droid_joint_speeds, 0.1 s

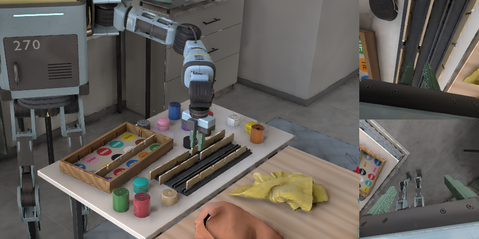R joints 100 42 -62 115 -80 115 -105, 385 -197 371, 0 0 -100, 0 -100 0, 110. L joints 77 61 -79 73 82 -77 -42, 491 495 86, 0 0 -100, 81 59 0, 22. Torso joints 500. Base. Camera 2035 0 1025, -86 24 -46, 25 97 3

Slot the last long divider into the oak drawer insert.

[0.00, 0.00, 0.00, 0.00, 0.00, 0.00, 0.00, 0.00, 0.07, -0.27, 0.12, -1.09, 0.08, -0.08, -0.93, 0.80, 0.000, 0.000, 0.000, 0.00]
